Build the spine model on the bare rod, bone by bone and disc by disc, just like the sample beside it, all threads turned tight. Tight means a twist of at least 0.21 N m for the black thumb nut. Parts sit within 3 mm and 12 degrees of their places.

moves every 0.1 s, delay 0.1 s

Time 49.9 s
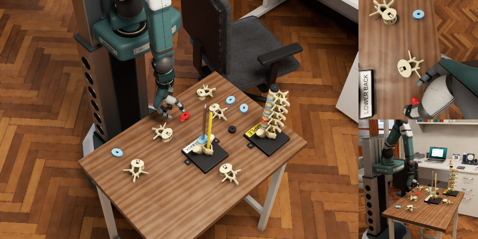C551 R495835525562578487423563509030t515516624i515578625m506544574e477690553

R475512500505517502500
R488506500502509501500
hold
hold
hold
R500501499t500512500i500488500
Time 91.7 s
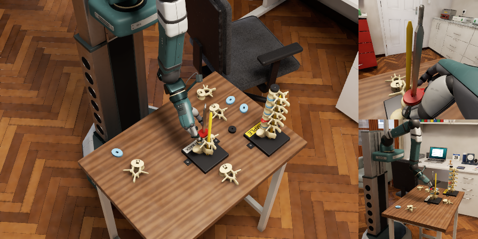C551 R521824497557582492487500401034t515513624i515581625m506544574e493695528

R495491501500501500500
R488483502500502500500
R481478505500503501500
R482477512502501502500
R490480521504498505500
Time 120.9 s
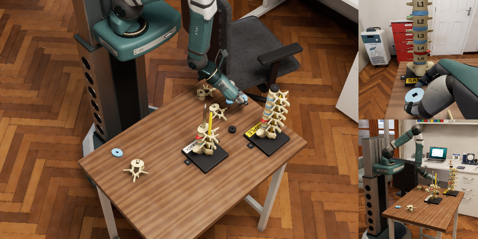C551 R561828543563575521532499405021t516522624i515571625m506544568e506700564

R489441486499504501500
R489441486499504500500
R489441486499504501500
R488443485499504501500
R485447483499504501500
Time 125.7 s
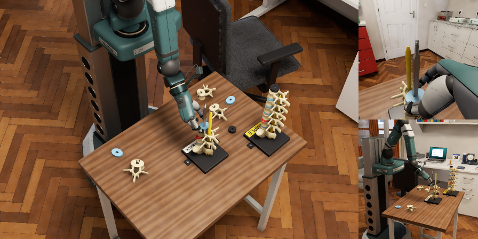C551 R522814497561579490484500401020t516522624i515570625m507544568e479691553

hold
Rt499504500i501496500
Rt500501500i500499500
Rt500499500i500501500
Rt500497500i499503500
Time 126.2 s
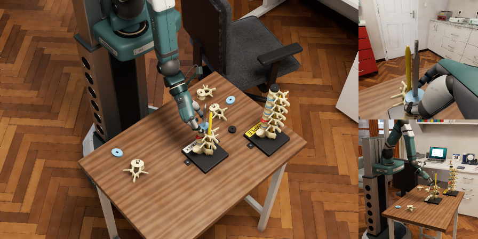C551 R522815497561579490484500401021t516521624i515571626m506544568e479691553

Rt500495500i500505500
Rt500495500i500506500m500500503
Rt500497500m500499505
Rm500500505
hold
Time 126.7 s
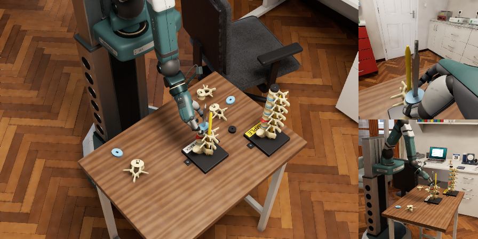C551 R522815497561579490484500401029t515516624i515578625m506543571e479691553

Rm500500502
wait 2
R499496500
R496491499500501500500
R488484498500503500500
R479480496500505501500
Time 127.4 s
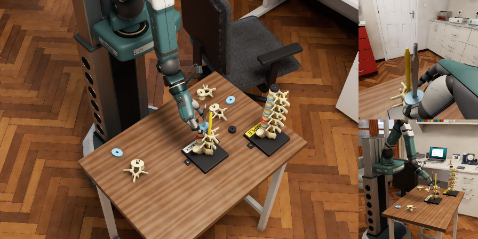C551 R521813496561579490484500401030t515516624i515578625m506543574e478690554

R469484494502505504500
R461492490504505508500
R456505486508503513500
R454516483513501517500
R452524481516498518500
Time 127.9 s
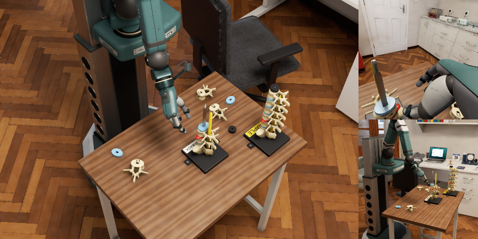C551 R504808492551586490476503403030t515516624i515578625m506543574e468684561

R451527479517496517500
R450527477518493516500
R450528476519491514500
R451530476520489512500
R452532477520487510500
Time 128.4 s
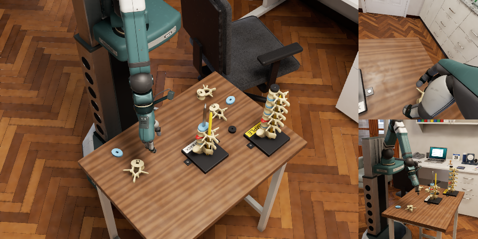C551 R479822482522595523480527406030t515516624i515578625m506543574e462691546

R455532479520486507500
R459531482520486504500
R470525487515488502500
R481516492509492500500
R491507497504496500500
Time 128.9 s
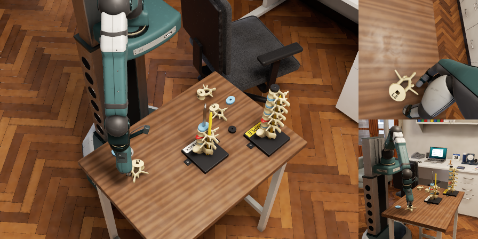C551 R457838473502582557497557418030t515516624i515578625m506543574e454711525

R497502499
hold
hold
hold
hold
R501501500t500512500i501488500
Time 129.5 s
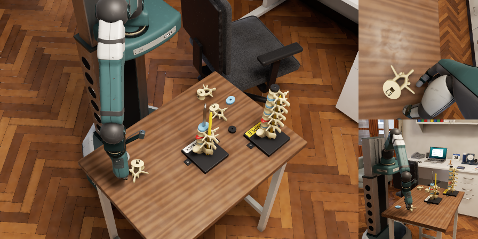C551 R454840473500580560500560420030t515516624i515578625m506543574e452714523

hold
R501502499t499512500i500488500
R500503499t500502499i500496499
R500504500t501508498i501490498m500500498
R500504500t500501499i500497499m499500500
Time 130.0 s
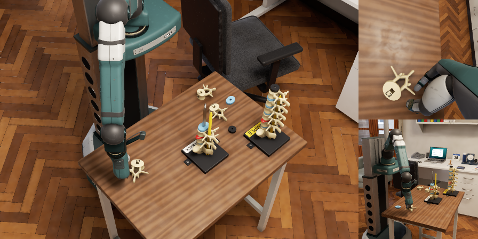C551 R455841472500580560500560420011t515528624i515565625m507543574e453715523

R501506500t501508498i501491498m500500499
R501509500500499500500t499499501i499503501m500500501
R500512500t500501500i500498500
R500513500t499497502i499505502m500500501
R500511500
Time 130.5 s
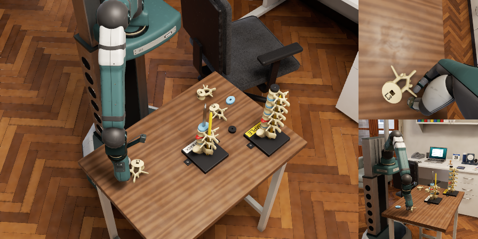C551 R455845472499580560501560420004t515532623i516560625m506543574e453718521

R500507500
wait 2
R500500500
hold
Rt500507500i501493500
hold
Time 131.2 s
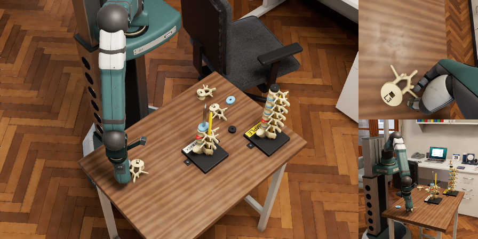C551 R455848472499580560501560420008t515530625i515563626m506543574e453720520

Rt500507500i501493500
Rt500506499i501493499
Rt500505499i501494499
R501500499500495500500t500502499i500496499
R502500497500488500500t501506498i501493498m500500498
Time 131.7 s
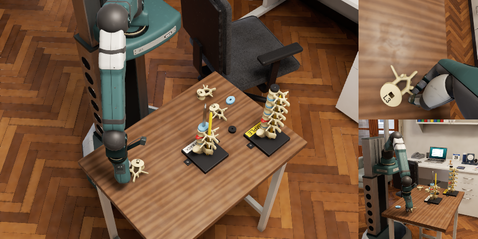C551 R455848472499580560501560420000t515538625i516555626m506543574e453720520

R504500495500480500500t501507497i501493497m500500497
R505500494500475500500t501508498i501492498m500500497
R504500494500478500500i501493498m500500497
R503500496501484500500m500500497
R502500498500491500500m500500497
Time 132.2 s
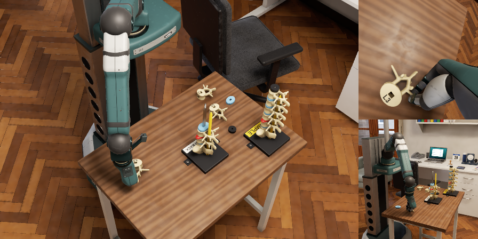C551 R456848469478580556529560426000t515538625i516553626m506543570e455722519

R501500499500497500500
Rm500500497
hold
Rt500506498i501495498
Rt500502499i500498499m500500501
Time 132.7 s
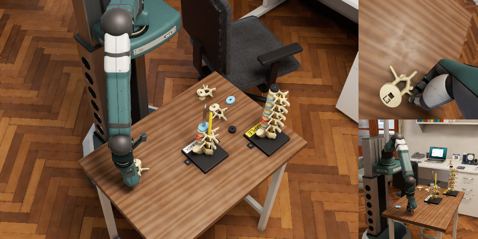C551 R456848469475580555533560427000t515538625i516553626m506543566e456723518

Rt500499500i500501500m500500502
Rt500497500i499503500
Rt500495500i499505500
Rt500490499i499511499m500500502
Rt500495500i499508500m500499503
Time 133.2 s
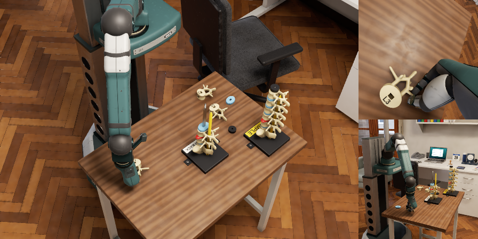C551 R456848469475580555533560427002t515534625i516557626m506544568e455723518

Rm500499504
Ri500501500
Rm500500502
Rm500501502
hold
Rm500501502
R500499500
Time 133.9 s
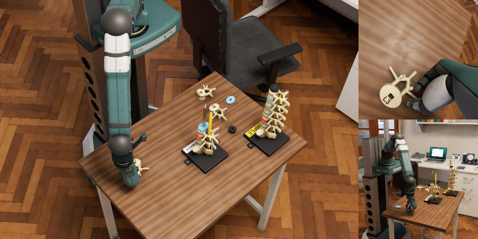C551 R456848469475580555533560427009t515530625i515564625m507543573e455723518

R500495501
R499490501499501500500
R499485502497506500500
R500483503493513500500
R500487506488523499500
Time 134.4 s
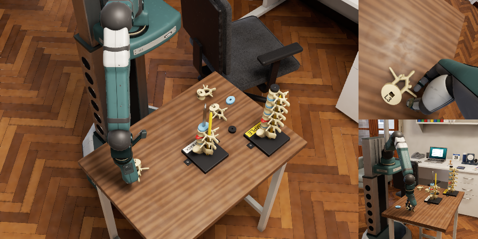C551 R456843470479582554528558424009t515530625i515564625m507544574e455719520

R500492509483531497500
R501496511480535494500
R501497513478537491500
R501498514478537488500
R500499514478535485500
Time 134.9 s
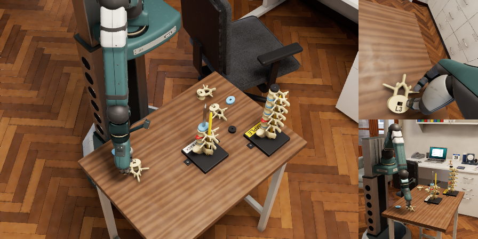C551 R458840474514596525480528406009t515530625i515564625m507544574e454706530

R501501514478533483500
R502502514478532480500
R502502513478529479500
R502502512479525479500
R502502509484518483500
